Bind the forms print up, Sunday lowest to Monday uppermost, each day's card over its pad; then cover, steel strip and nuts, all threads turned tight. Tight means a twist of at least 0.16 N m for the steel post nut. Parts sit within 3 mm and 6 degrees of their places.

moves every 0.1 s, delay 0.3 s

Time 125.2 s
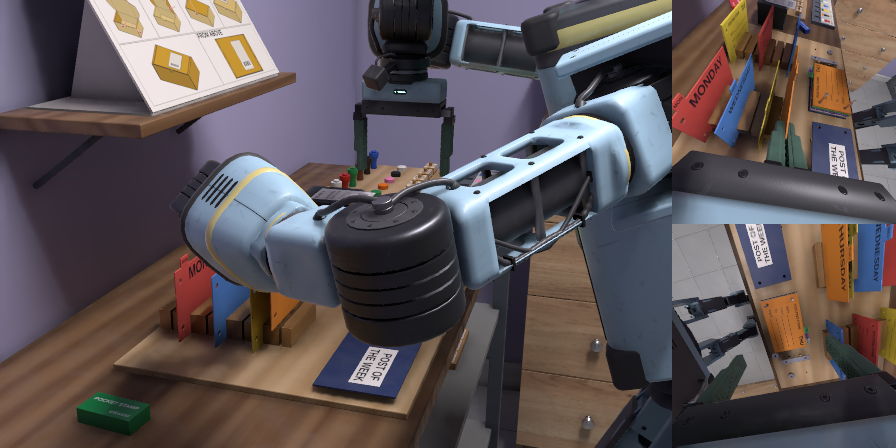C518 R522569525500600500405500532110e539528599 L478592493523565572595500469001e510553391

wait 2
L503499501499500497500
L506497501498500493500
L510495501496500488500e494496505
L513494501495500484500e493496507
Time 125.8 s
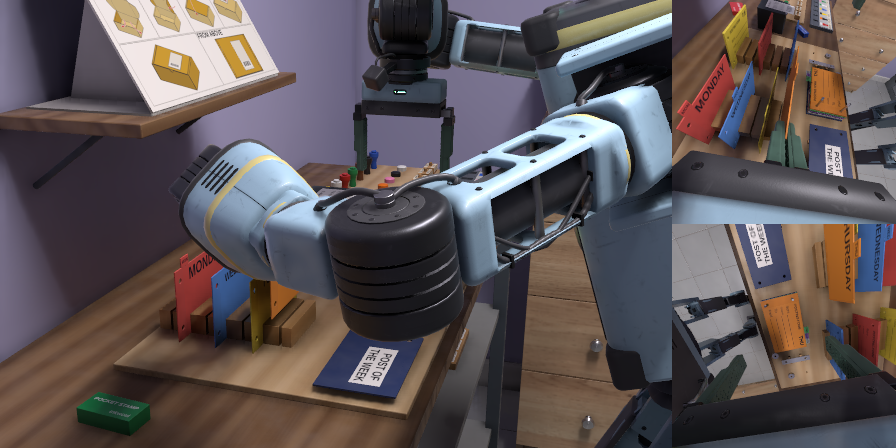C518 R522569525500600500405500532110e539529599 L478590493524565572595500469001e509552391

L515493501495500482500e493498508
L515492501494500482500
L515493501494500482500
L515492501495500483500
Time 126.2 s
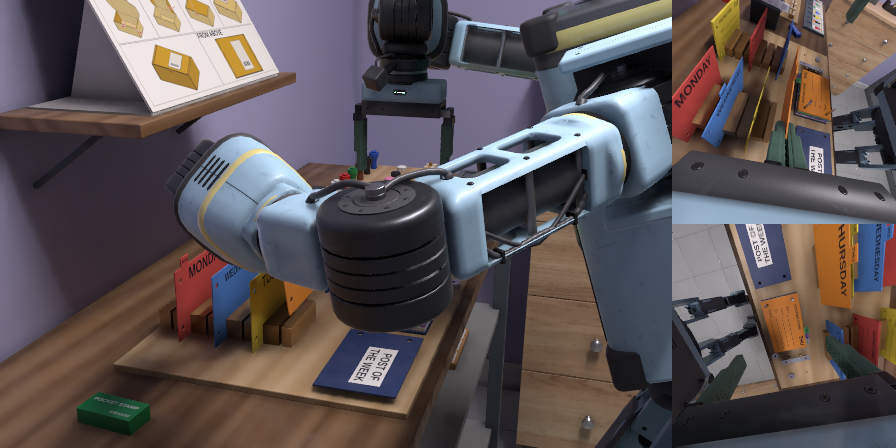C518 R522569525500600500405500532110e539529599 L482588494536564568593479470001e507551394

L515492501495501483500
L515492501494501482500
L514492502494500482500
L514492502495500482500
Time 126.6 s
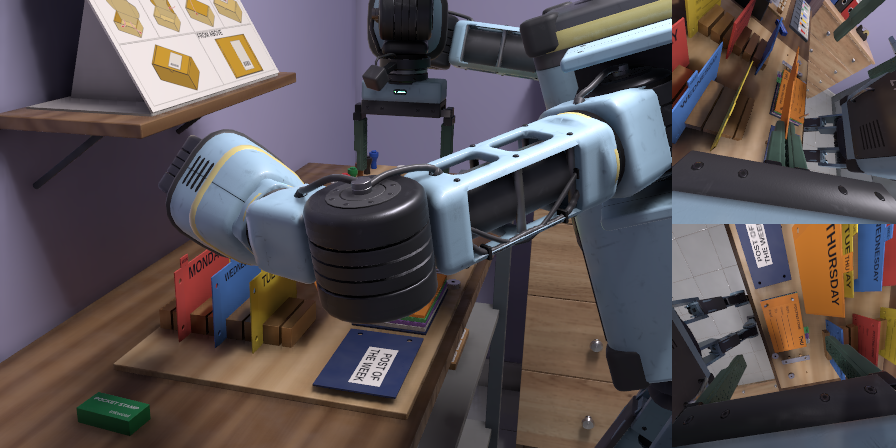C518 R522569525500600500405500532110e538529599 L489585494553557563584452473001e504552397

L514492503495500482500
L515492506494500483500e495501508
L516494514494500483500e493502513
L516495522495500482500e492506518
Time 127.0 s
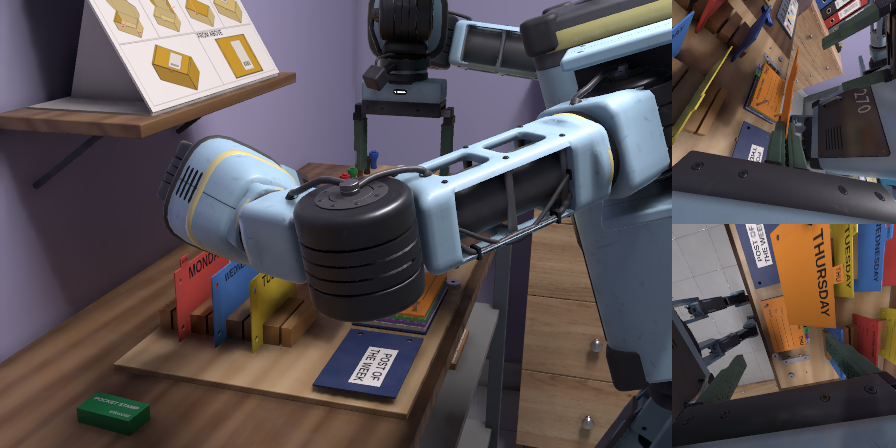C518 R522569525500600500405500532110e538529599 L496581495569544558565427479001e503553401

L517497526495500482500e492513521
L517498527495500483500e494521522
L516497528495500483500e497527523
L516496528495500483500e500529524
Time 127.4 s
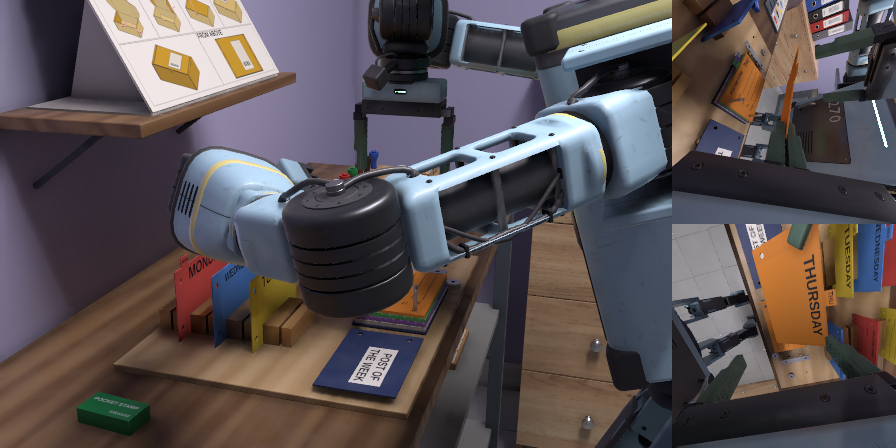C518 R522569525500600500405500532110e539529599 L503579502578531555545412485001e499556408

L516496528495500483500e503530525
L516497527495500483500e505530524
L513498524495500485500e506526521
L510498519496500488500e506521517
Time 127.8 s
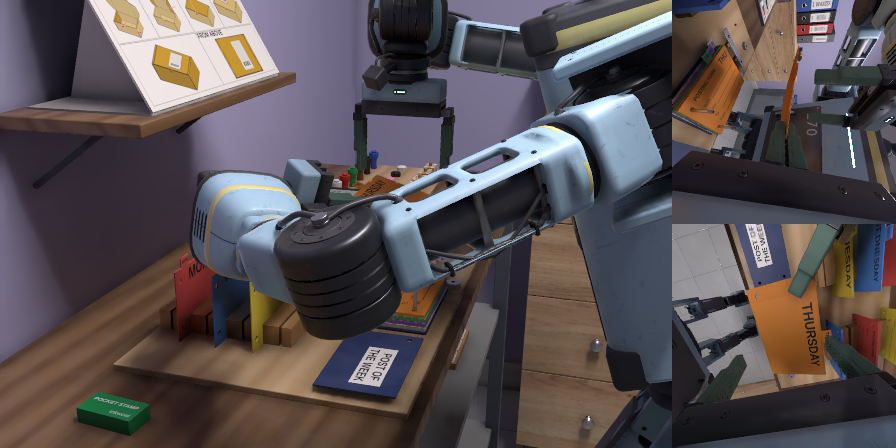C518 R522569525500600500405500532110e539529599 L510577514584514552521402493001e499568419

L506498510e504512509
L502500503500499498500
hold
hold
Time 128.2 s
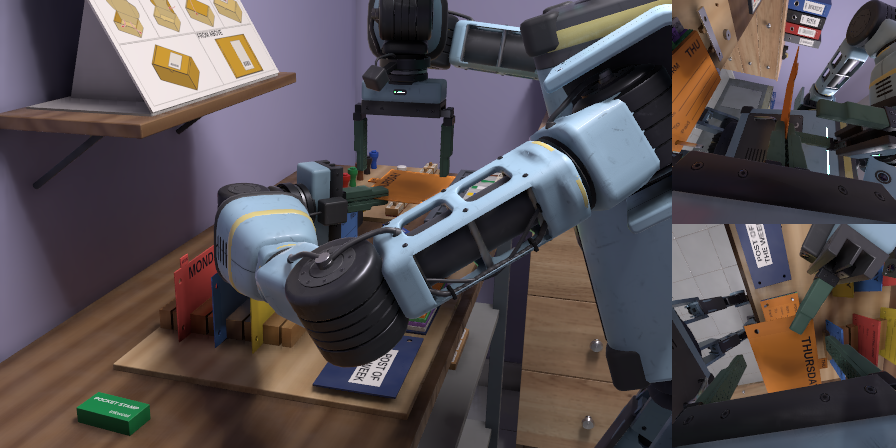C518 R522569525500600500405500532110e539529599 L516576524586501551501400500001e502577426

hold
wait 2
R501505501
R502511501
R502515501
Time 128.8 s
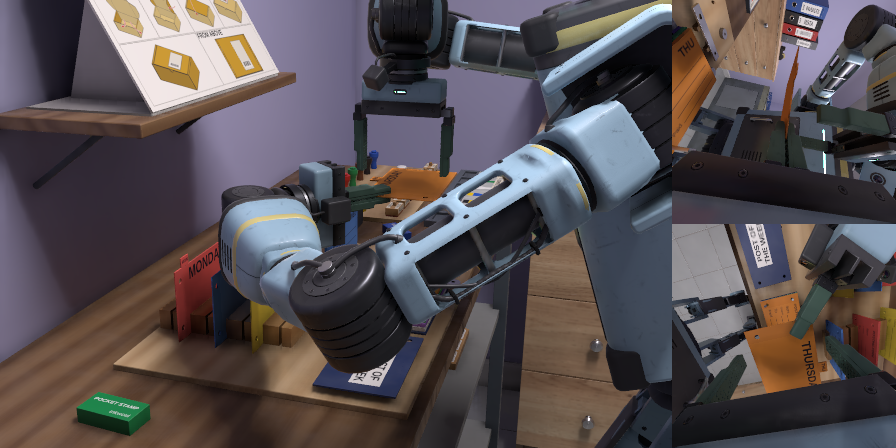C518 R522569525500600500405500532110e539529599 L516576524585500552500400500001e502578426

R501516501
R501515501
R501512500
hold
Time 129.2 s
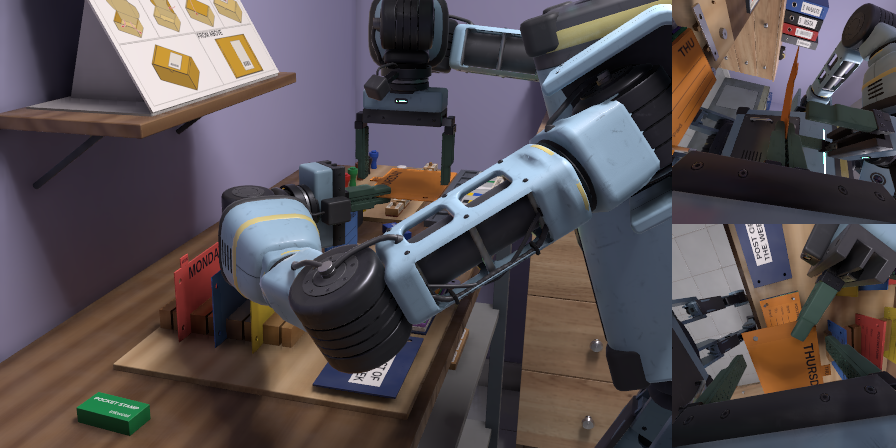C518 R523574526500600500405500532110e539532600 L516576524585500552500400500001e502578426

R500502500
R500500500500500500484
hold
hold
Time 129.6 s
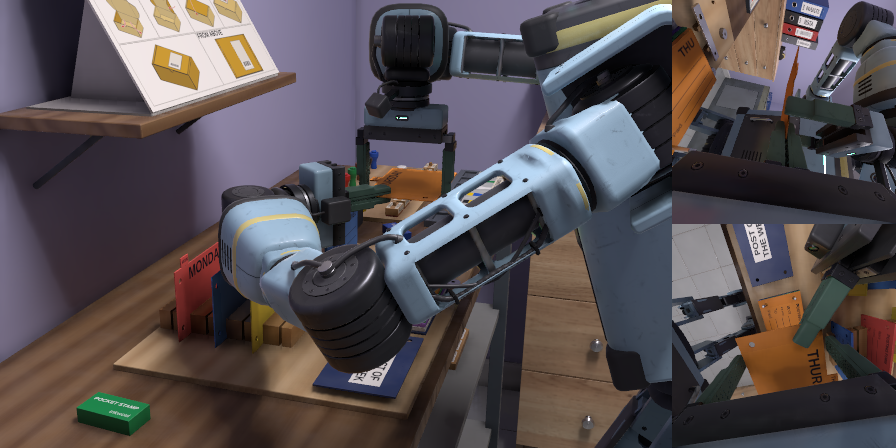C518 R523578526500600500405500532110e539534600 L516576524585500552500400500001e502578426

hold
L500500500500501500521
hold
L500500500500500500500
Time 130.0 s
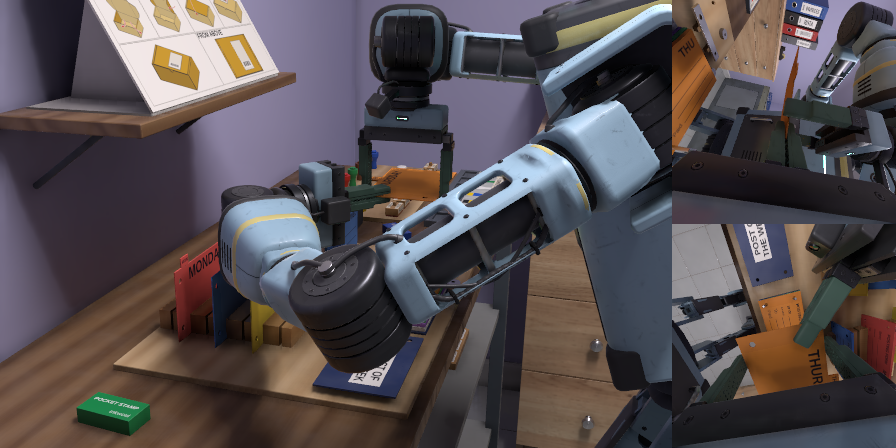C518 R523578526500600500405500532104e539534600 L516576524585500552500400500001e502578426

hold
L499500499
L492500495e502502500
R500501500 L483500488e503504499
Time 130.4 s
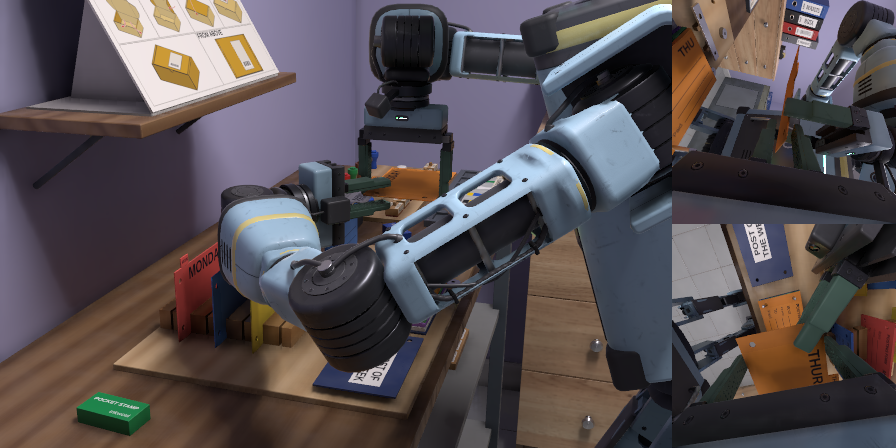C518 R523578526500600500405500532104e539534600 L516576524586500552500400500022e502578426

R499507500 L480500480500501503500
R499515500 L482500473499502506500
R499529501 L495499469498504511500
R499541502 L510500467498506515500
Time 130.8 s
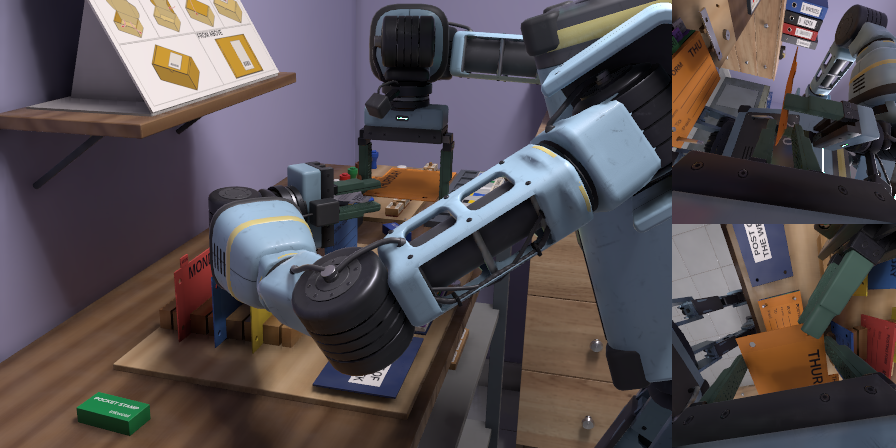C518 R523581526500600500405500532104e539535600 L509576517586503551503400500022e502578425

R500545502 L517500467498507516500
R500543501e503521502 L516499468498507515500
R500532500 L512499476498506512500
R499520500 L508500485499504508500
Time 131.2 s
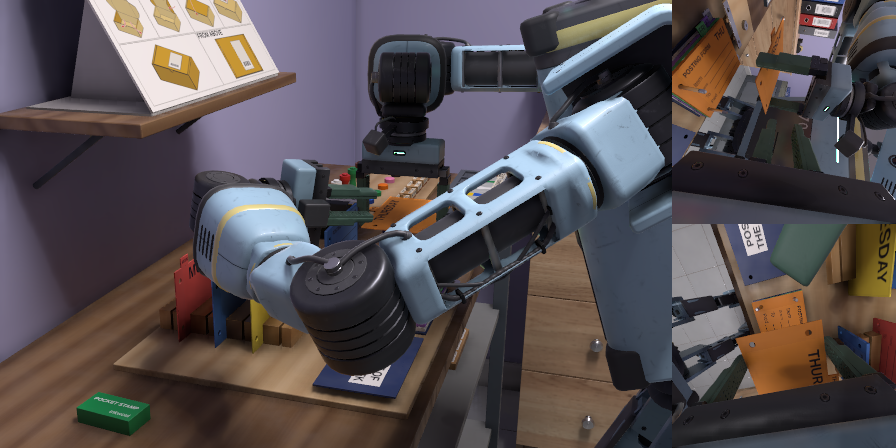C518 R523598526501600500405501532104e540544601 L513576503587523543525403502022e503572414

R500510500 L504500493500502504500
R500503500 L501500498
hold
hold
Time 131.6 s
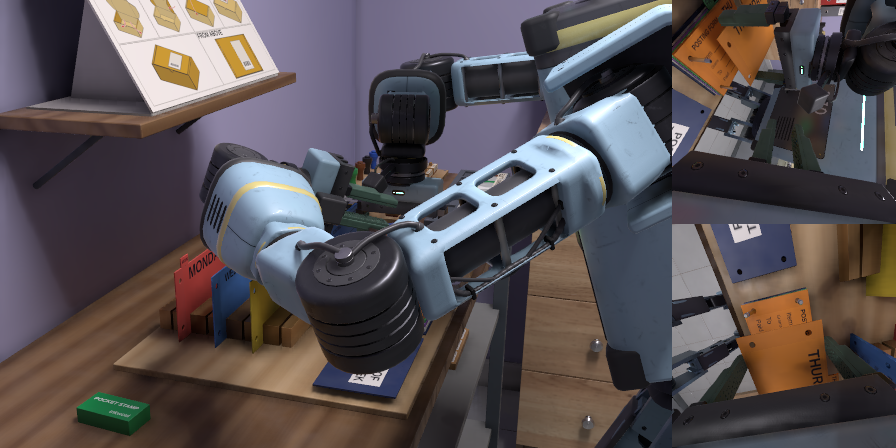C518 R523606526500600500405500532104e540549601 L515576497586532539535406501022e504568408

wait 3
R498500493
R496501486
R495502482
R495502481
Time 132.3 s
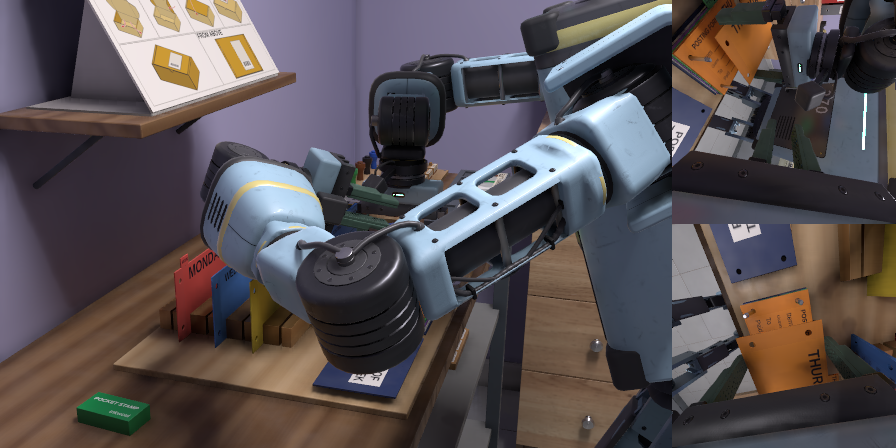C518 R522606525500600500405500532104e540549600 L515576497586532539535406501022e504568408

R497504487
R498507495
R499508500 L500500500
R500507501
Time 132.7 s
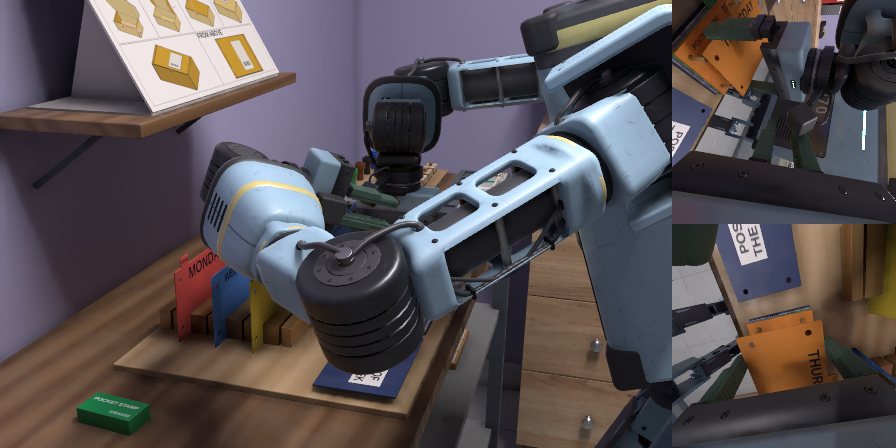C518 R520608518500600500405500532104e537550593 L515576497586532539535406501022e504568408

hold
R500501500
hold
hold
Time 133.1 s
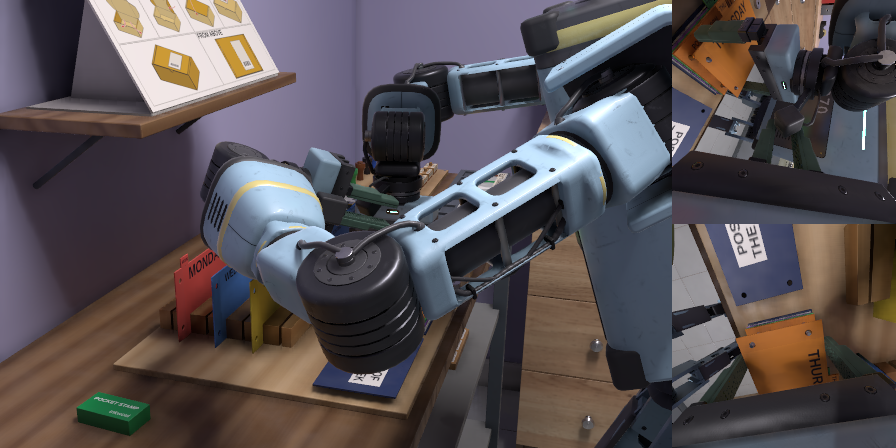C518 R520610518500600500405500532104e537552593 L515576497586532539535406501022e504568408

R500509500 L501500499499501503540
R500516500 L502500497499503507540
R500516500 L501499495499505511540
R500511500499500501510 L501499494499506514540
R500505500 L502499493498506515540
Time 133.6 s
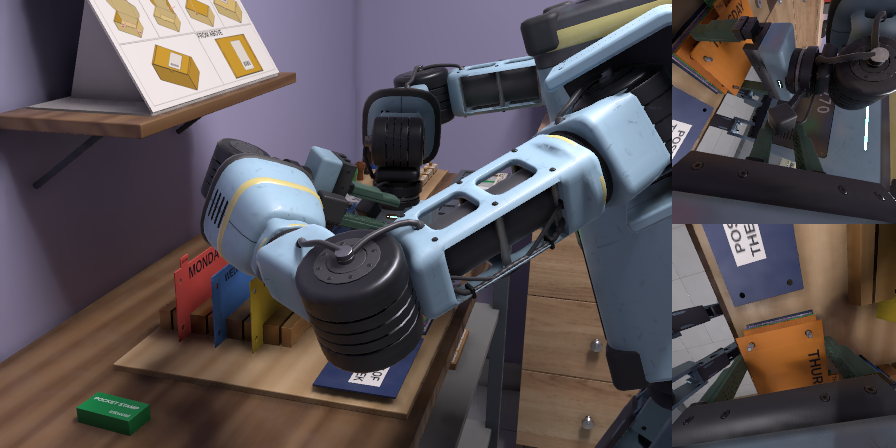C518 R520614518500600500405500532104e538554593 L516576496585537537539408501041e503567408

R501502500500500500500 L501499493498506516540e494485499
L500499493498507516500e494484500
R500498500 L501499493498507515500
R499489500 L501498494498506515500
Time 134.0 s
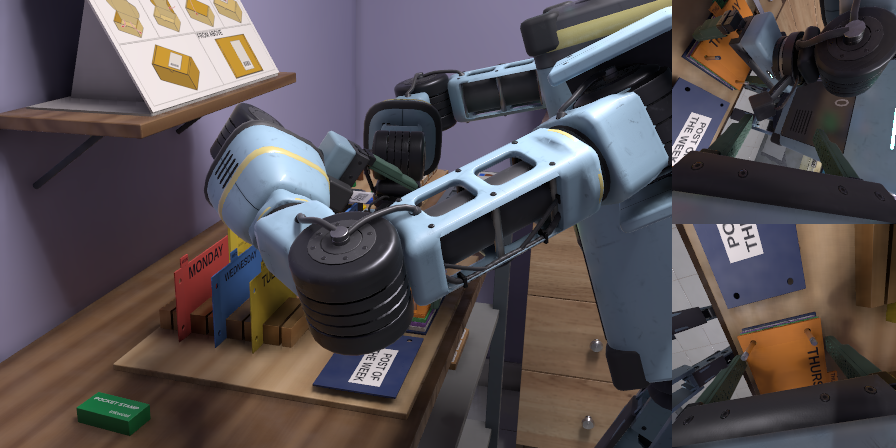C518 R520617518500600500405500532110e538556593 L516575493578556528559419499098e501562408

R500480501500500500460 L500499494497506515500
R500472508497500501460e502483513 L500498497498507516500
R499470517494500502460 L501498504498507516500
R498477530489500503460 L502497515498506515500
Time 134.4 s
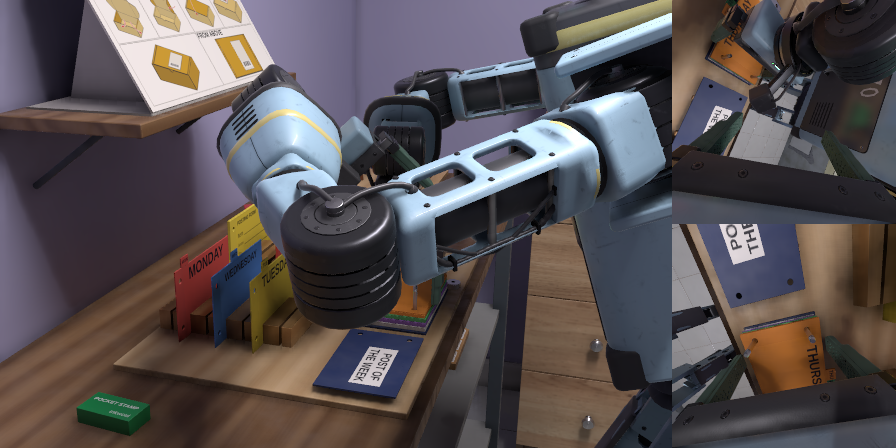C518 R520612518500600500405500532108e538554593 L516575490565574519576435495110e499557409

R497488542485500504460 L503496523498506515500
R496493548482500505460 L504495528498507516500
R496493548482500506467 L504494529498507516500
R497493548483500506500 L504495529498506515500e488473537
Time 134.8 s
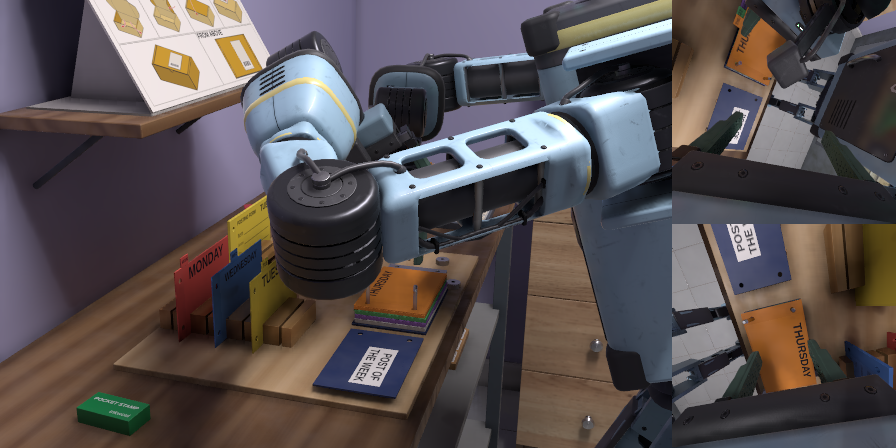C518 R520603531495599484405500532050e548550612 L517574496547588511588455488110e495552418

R497493548483499505500 L503495528498506515500e491468536
R497492548482499505500 L502494528498506516500e494470538
R496492549482500506500 L503494528498507515500e497467537
R496492549482500506500 L503495527498506514500e500470535
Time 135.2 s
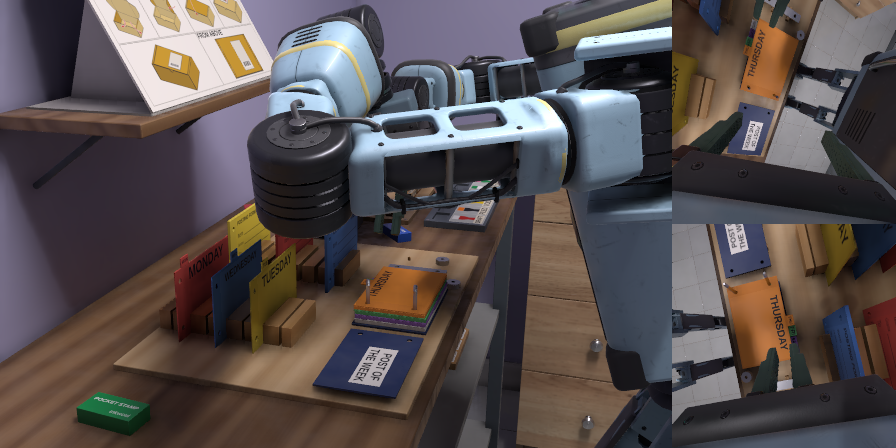C518 R518599555485588455405500531017e574553634 L519571510522597504595479478110e490542435

R496491548483500505500 L502494523499505513500
R492494546485500505500 L501497515499504508500
R488497542488500504500 L500499506500502503500
R482502530492499502500
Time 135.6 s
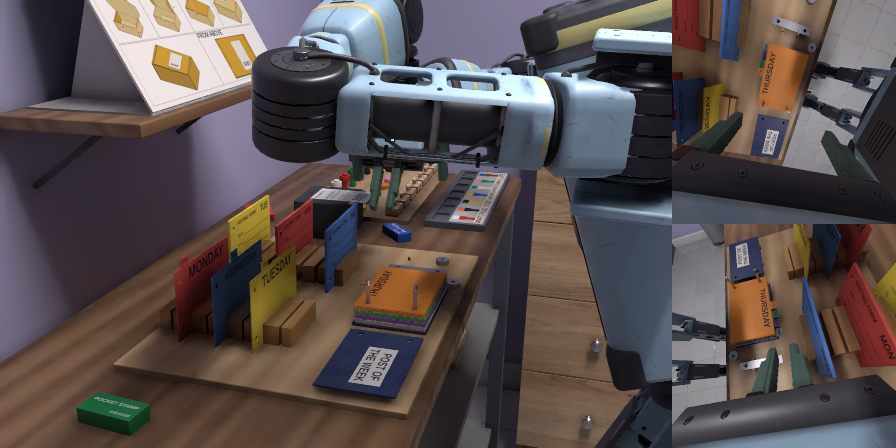C518 R518595574479574436405500532017e598553643 L520569520503600500596497471110e490530451

R480506517 L499499500
R486507505e488502497 L500500500500500500500
R494505499
R498503498
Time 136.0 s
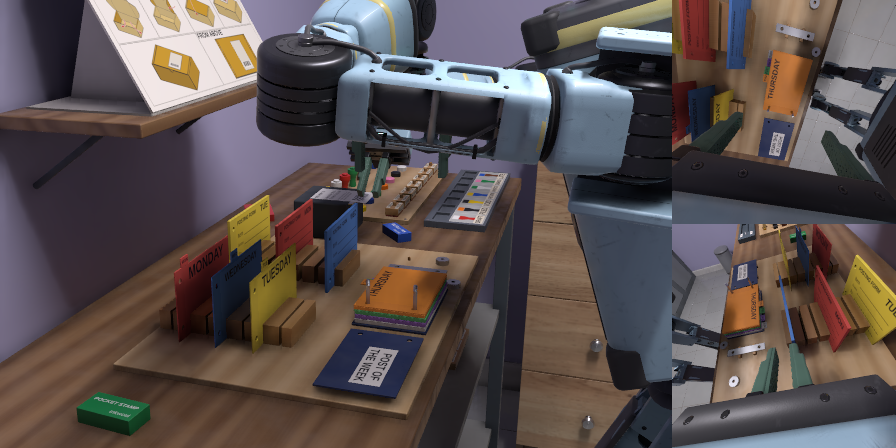C518 R511596588477564427405501531017e599556643 L520568522500600500595500469110e490529453

hold
hold
hold
hold
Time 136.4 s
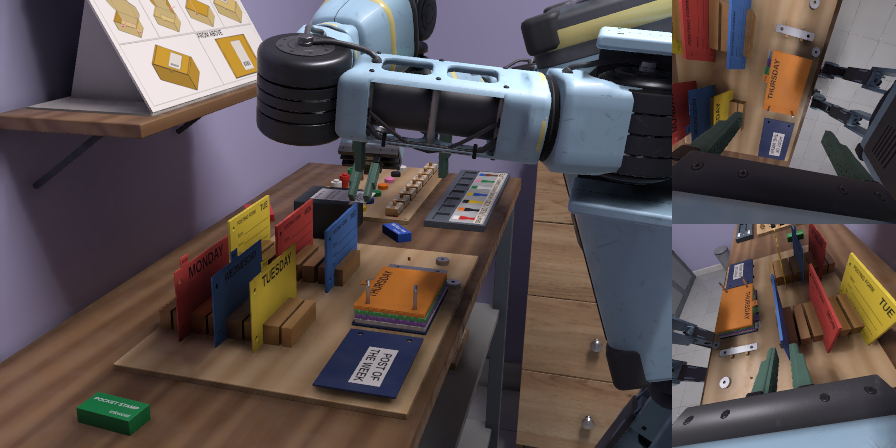C518 R509598587477565427405501531017e597556642 L521568522500600500595500469110e490529453

R498505493
R495512486
R493517481500501500500
R494517480
R496513484
R497507491
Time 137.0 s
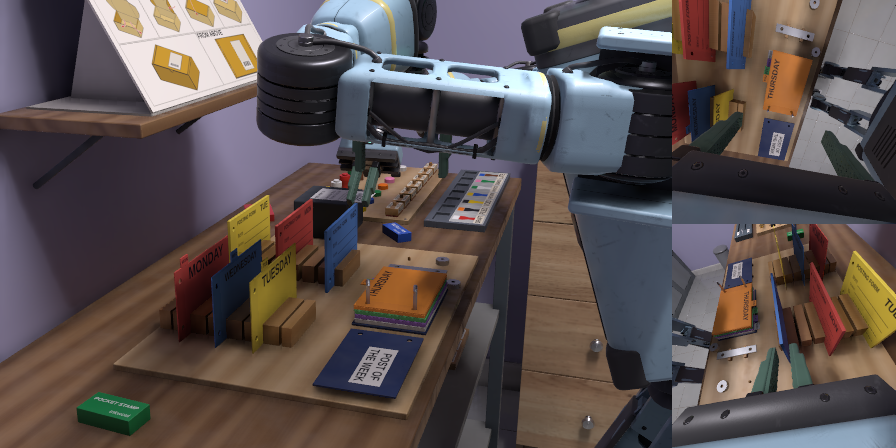C518 R507602582476565427405501532017e594559641 L521568522500600500595500469110e490529453

R499503496
hold
hold
R500500501501500500483
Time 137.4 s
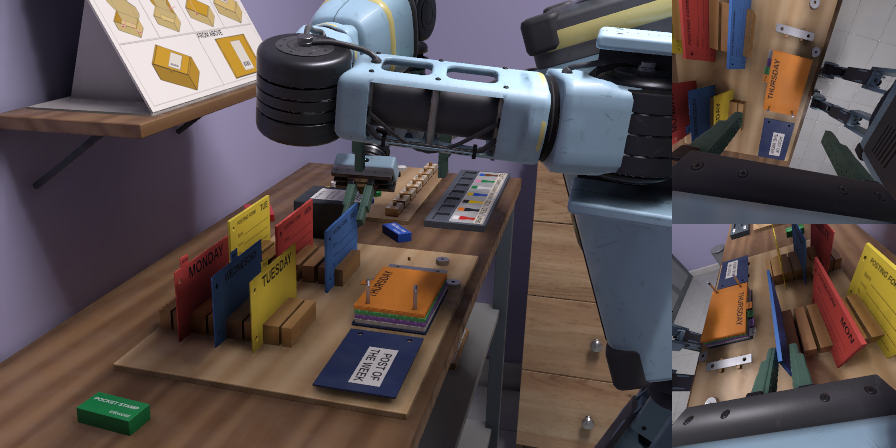C518 R506606578476565428405501532017e592561639 L521568522500600500595500469110e490529453

hold
hold
hold
hold
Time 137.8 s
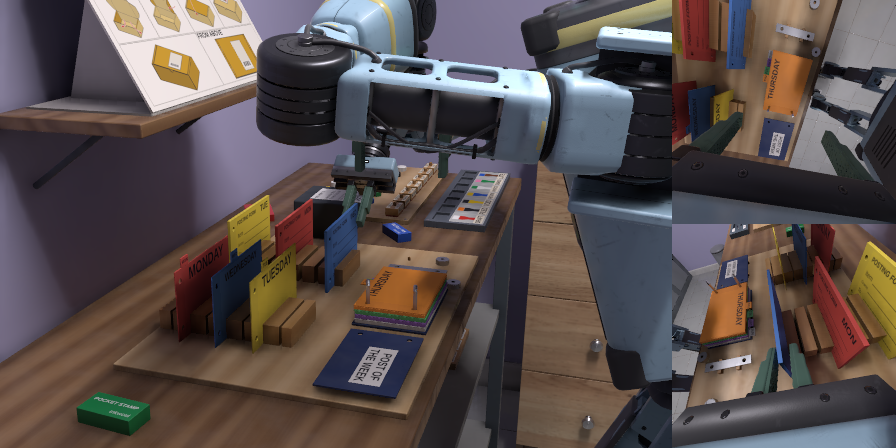C518 R506606578476565428405500532017e592561640 L521568522500600500595500469110e490529453

hold
hold
hold
R500497500
R500485500
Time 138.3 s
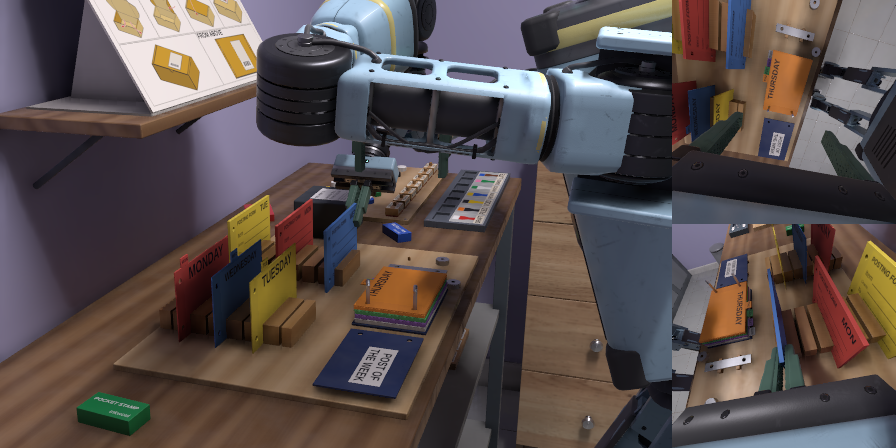C518 R506606578476565428405500532005e592561640 L521568522500600500595500469110e490529453

R499473500
R500468499
R500472499e500487504
R500483500
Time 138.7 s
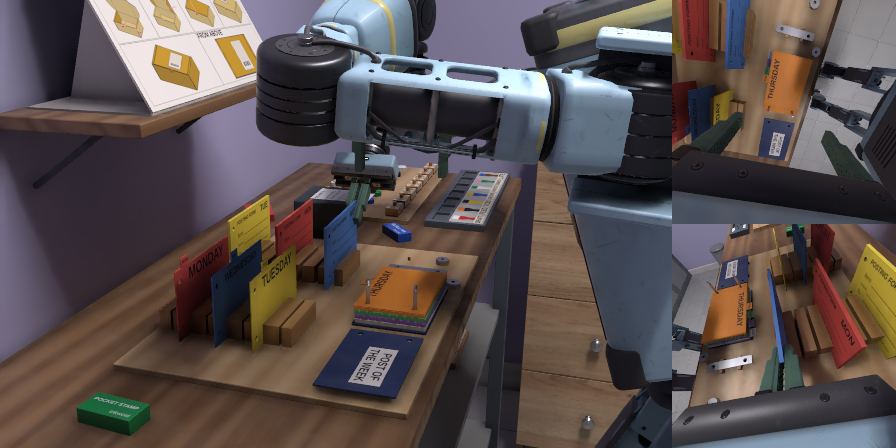C518 R506600578476565428405501532004e592559640 L521568522500600500595500469110e490529453

hold
hold
hold
hold
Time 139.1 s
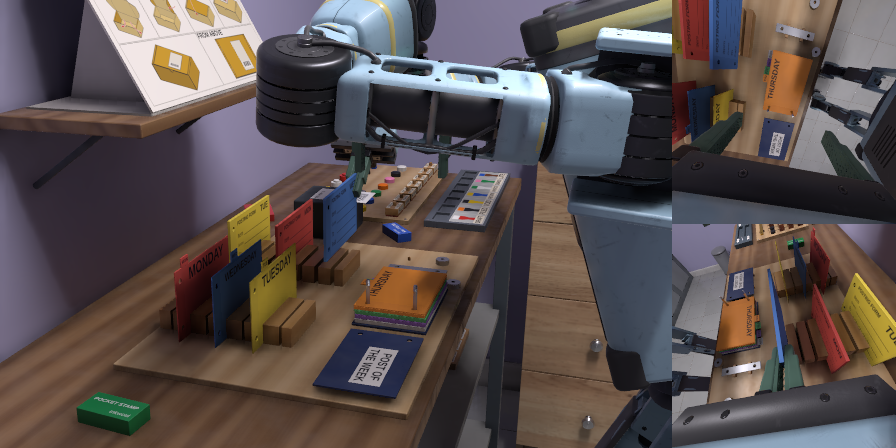C518 R506592578476565428405500532004e592555641 L521568522500600500595500469110e490529453

R502499498498500497500
R505497497497500493500
R509495495496500488500
R511493494495500484500
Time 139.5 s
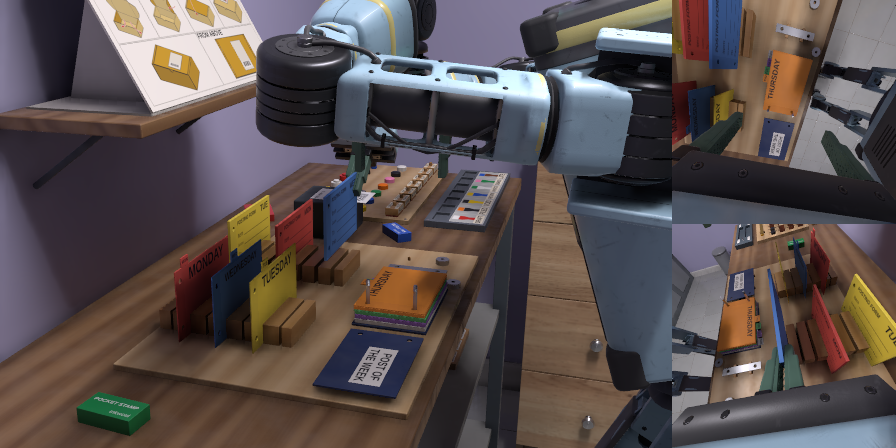C518 R506592577477565427405502532004e592555641 L521568522500600500595500469110e490529453

R512492493494500482500
R513492493494499482500
R513491493495499483500
R512491493495500483500
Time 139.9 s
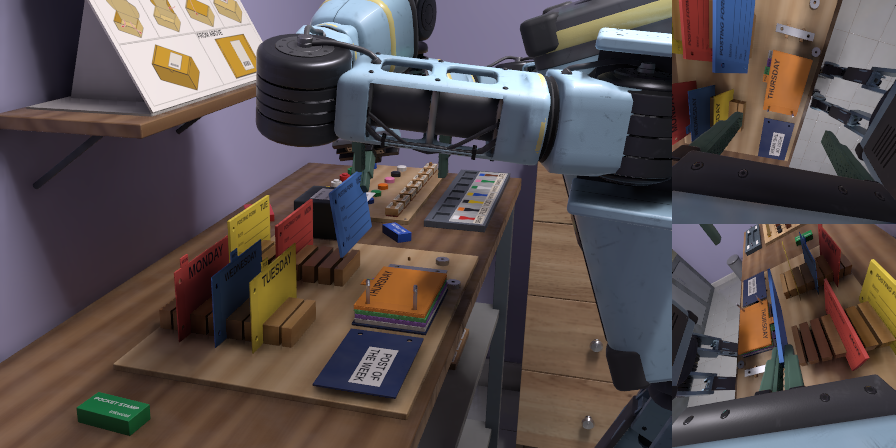C518 R511589575491563423409526531004e589555640 L521568522500600500595500469110e490529453

R512491493494500482500e493497498
R512491493494500482500
R512491493494500483500
R512491493494500483500
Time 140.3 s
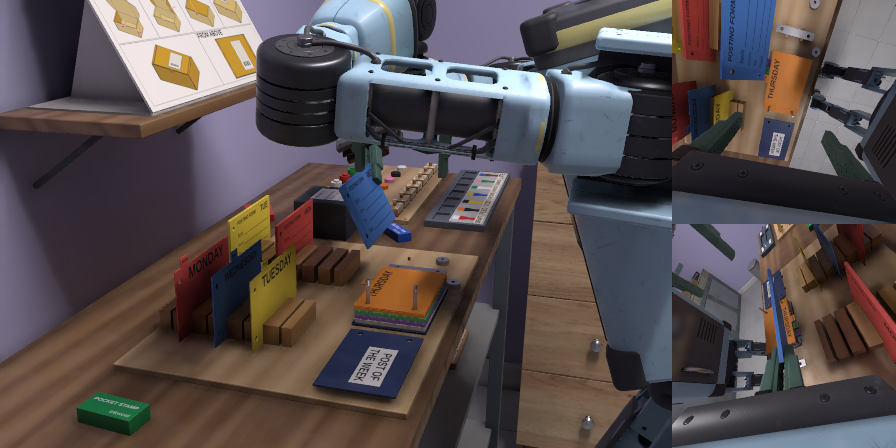C518 R516585572508556417419552527004e585554639 L521568522500600500595500469110e490529453

R512491493494499482500
R510492491494499482500
R507494488495500483500
R505496485495500483500
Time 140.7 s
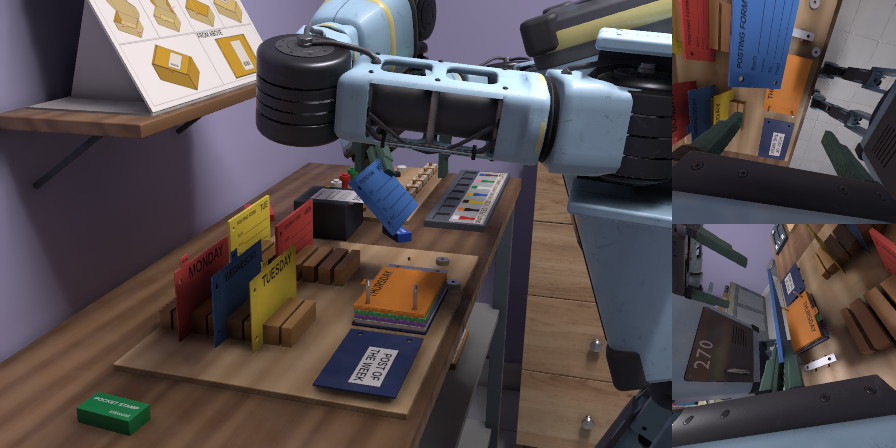C518 R521581568521544413436574521004e583555638 L521568522500600500595500469110e490529453

R503497483494500482500e489505493
R502497482494500482500e489506493
R502496483495500483500e492514491
R502497483494500483500e494524489
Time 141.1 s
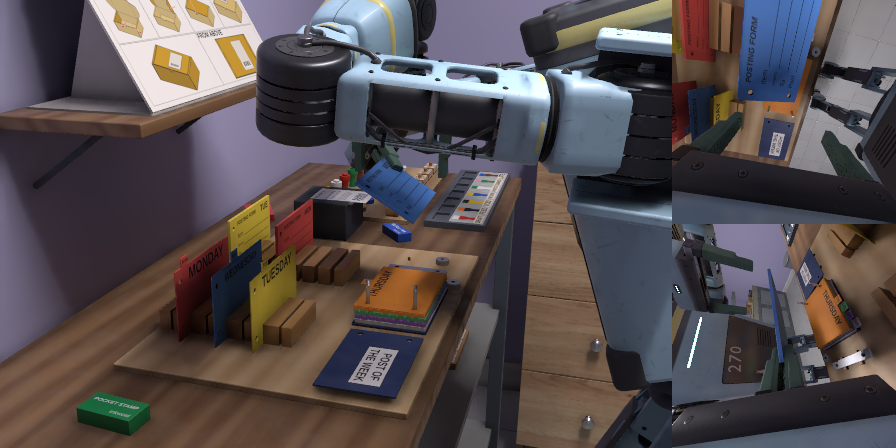C518 R524579562531529410458590514004e579558636 L521568522500600500595500469110e490529453

R501496483494500483500e496526487
R502498483494500483500e497527487
R501497485495500486500e499523488
R501499488496500488500e500520490
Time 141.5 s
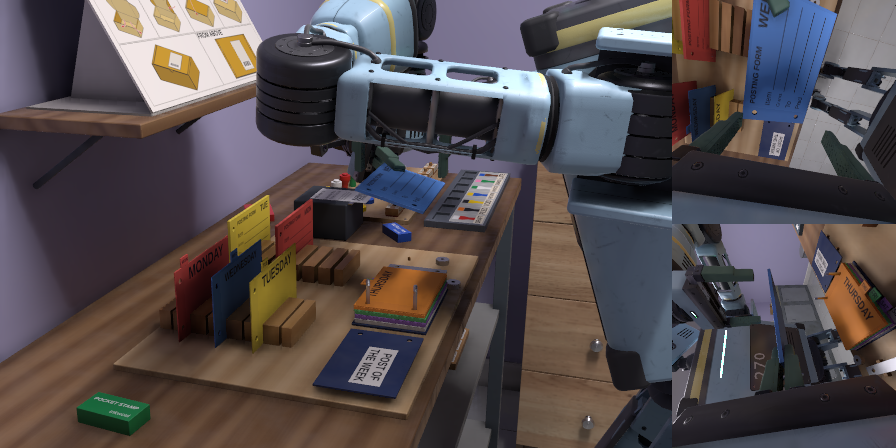C518 R524578554537512408483598506004e576566631 L521568522500600500595500469110e490529453

R500498494e500510494
R500500498499500498500
hold
hold
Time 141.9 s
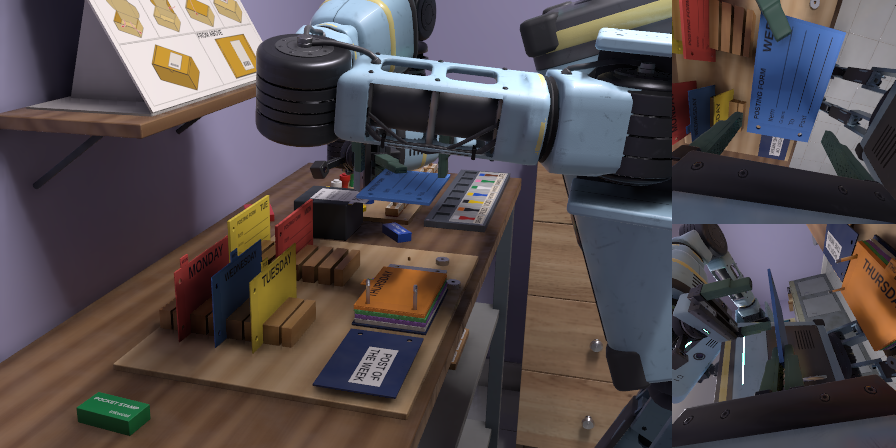C518 R525577549538500407500600500004e576574627 L521568522500600500595500469110e490529453

hold
L500505501
L500510502500499500500
L500514502
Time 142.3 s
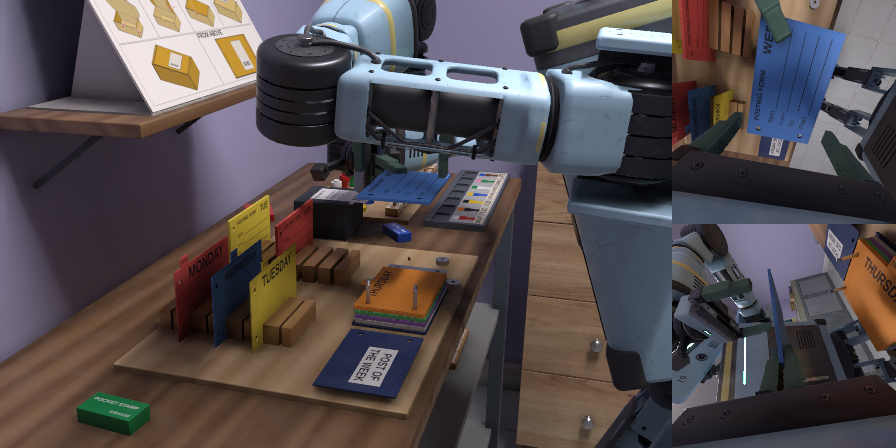C518 R524577549538500407500600500004e576574627 L521568522500600500595500469110e490529453

L500516501
L500515501
L500512500
L500507500
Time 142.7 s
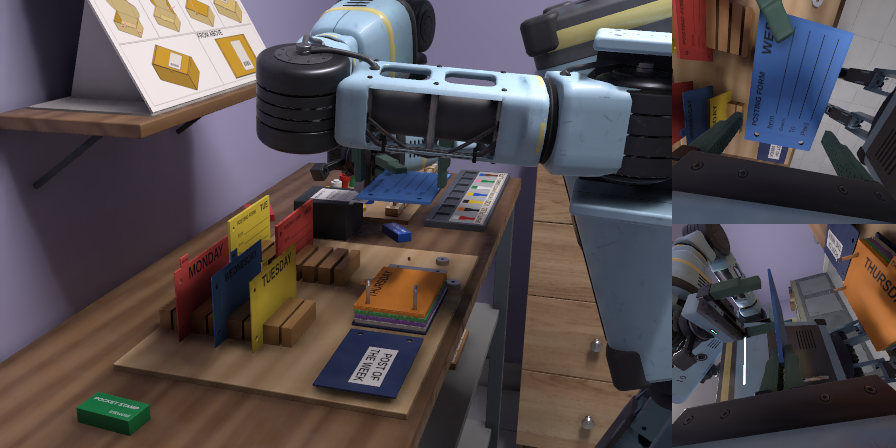C518 R524577549538500407500600500004e576574627 L520574523500600500595500470110e490532454

hold
hold
L500499500500500500484
hold
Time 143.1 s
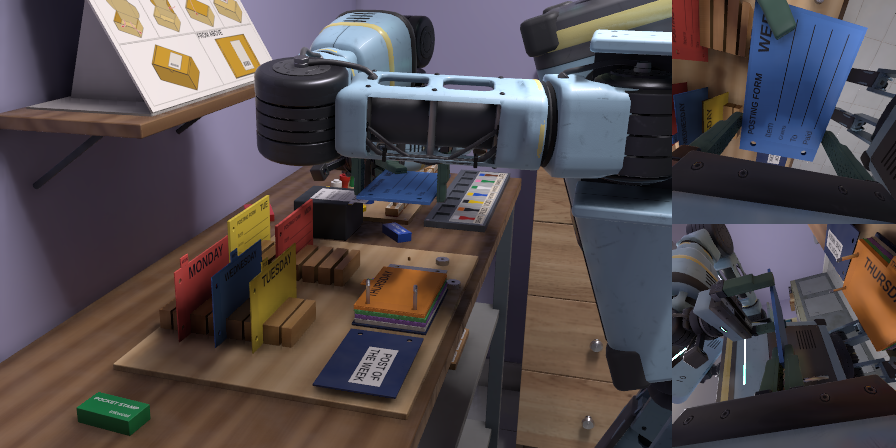C518 R524577549538500407500600500004e576574627 L520577523500600500595500470110e490534453

hold
hold
R500500500500500500518
hold
hold
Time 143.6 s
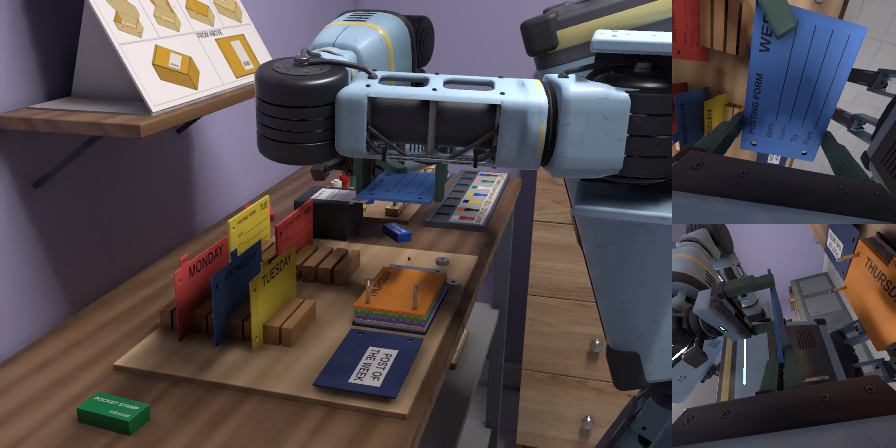C518 R525577549538499408500600500004e575574627 L520577523500600500595500470104e490534454

L500500500
R499500502
R496500509e501503499
R493500518e501505497 L500501500
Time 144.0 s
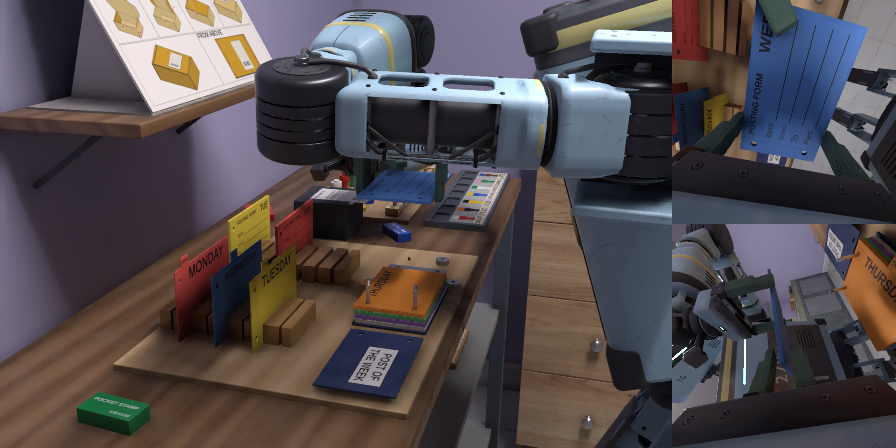C518 R525577549538500408500600500022e575574627 L520577523500600500595500470104e490534454

R494501526502499501500 L500507500
R498500530504498504500 L500515500
R511501525507496508500 L501530500
R525500517509494510500 L501542500
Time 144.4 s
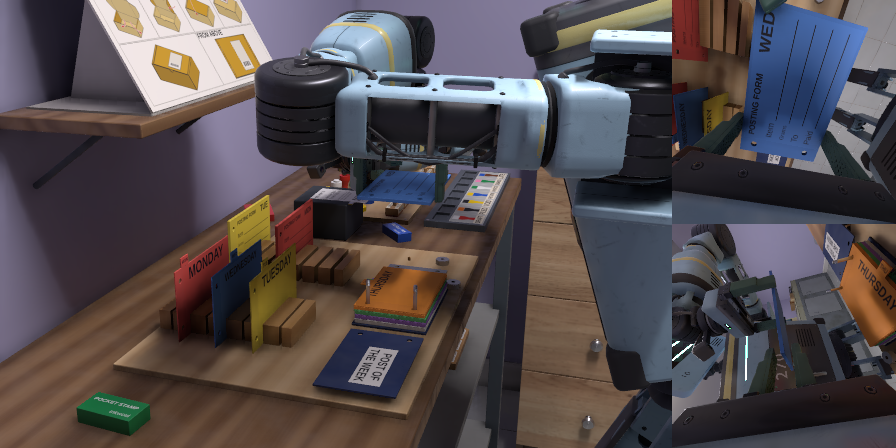C518 R522577557538501408499600501022e576575626 L520579523500600500595500470104e490535453

R533500513511493512500 L501546499
R533500512511493512500 L501542500501501500500
R526500509509494510500 L501530500e501514499
R518500506506496507500 L500518500
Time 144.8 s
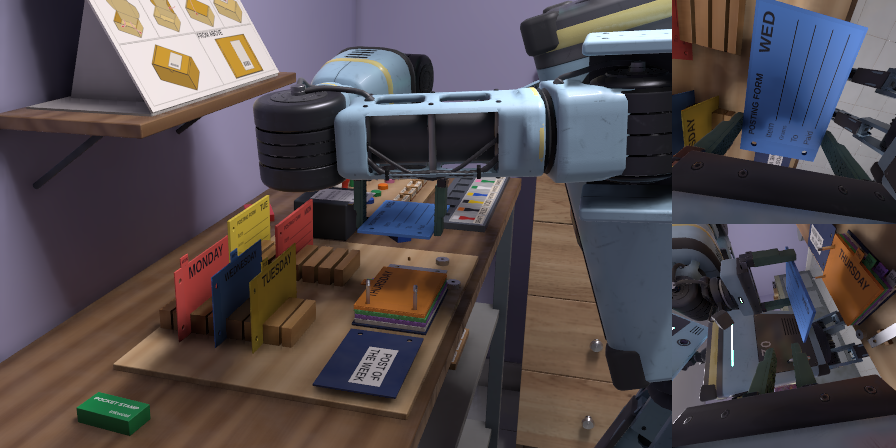C518 R532577565544519412485598513022e582570632 L521595523500600500595500470104e490545453

R509500504503498503500 L500507500
L500502500
hold
hold
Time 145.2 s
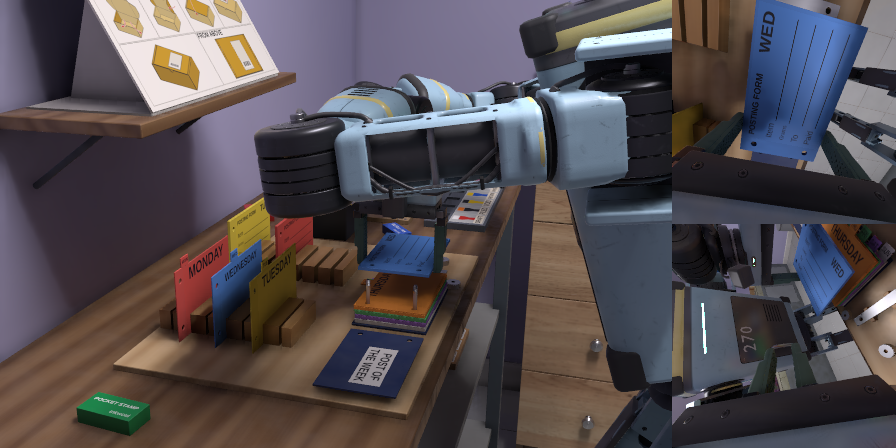C518 R540577568546532418473594522022e587566636 L521605523500600500595500469104e490549452

hold
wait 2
L498500494
L496501489
L497503490
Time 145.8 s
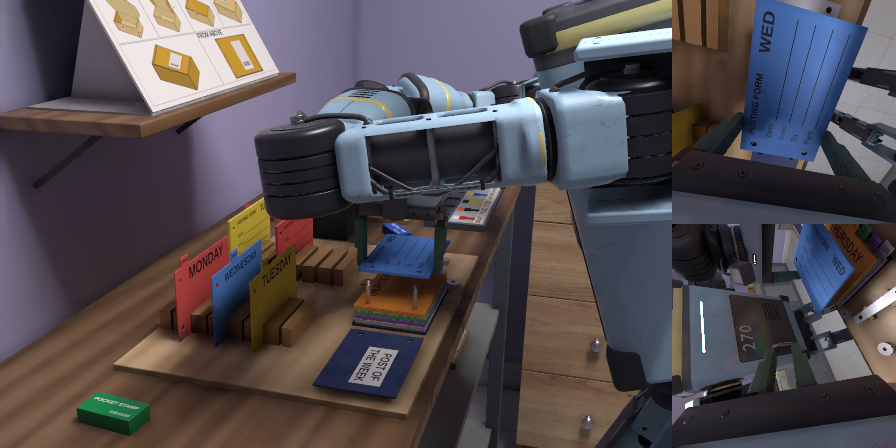C518 R540577568547532418474594522022e587566636 L521605523500600500595500469104e490549452

L498506494499500501500
L499507498
L500507500500500500500
L500505500
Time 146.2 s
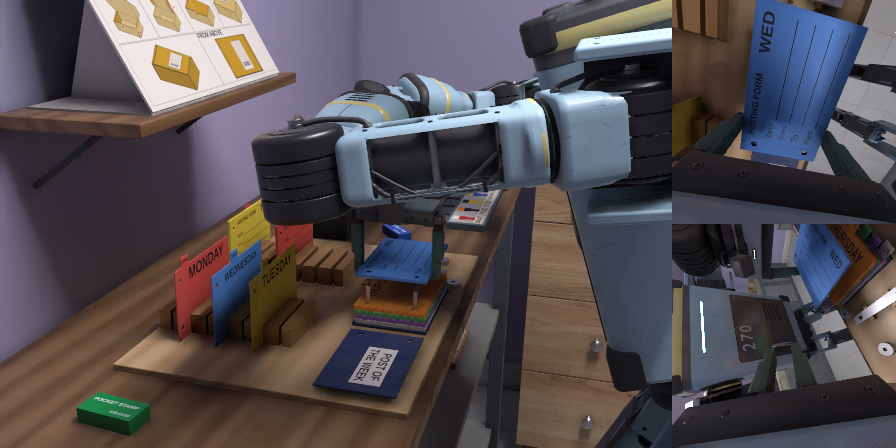C518 R540577568547532418474594522022e587566636 L519606519500600500595500469104e490550448

L500503500
hold
hold
hold
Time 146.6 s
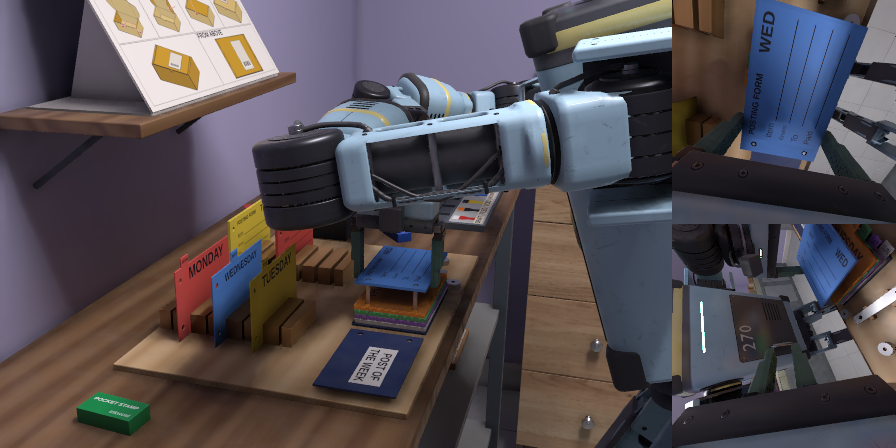C518 R540577568547532418474594522022e587566636 L519609519500600500595500469104e490551448

hold
hold
L500499500
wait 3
R500500499502499502540 L500508500
R500500499504498504540 L500515500
R501500498506496507540 L500516500
